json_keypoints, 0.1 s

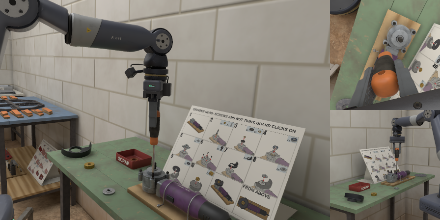R 552 61 252, 1 -1 -100, 44 90 0, 31. Camera 348 -617 411, 32 93 -17, 95 -32 6
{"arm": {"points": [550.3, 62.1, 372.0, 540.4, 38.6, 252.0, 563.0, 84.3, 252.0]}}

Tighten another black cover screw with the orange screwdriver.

{"arm": {"points": [551.6, 64.1, 383.0, 550.5, 53.6, 263.1, 554.2, 73.4, 263.0]}}
